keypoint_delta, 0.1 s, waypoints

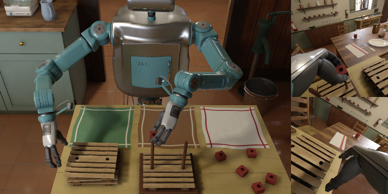R -323 892 765, 25 97 -1, -7 1 -100, 92, tips 15 -8 124, 21 97 127, 4 101 125. L 34 759 735, -50 86 1, 1 0 100, 30, tips 15 -25 124, 21 -69 125, 4 -69 125. Base. Camera 1779, 0 62 78, 100 0 0

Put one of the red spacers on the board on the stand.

R501499500498501496501500505t500500500i500502499m500500500 L495502500499500485499500514t501490498i500507498m500504499
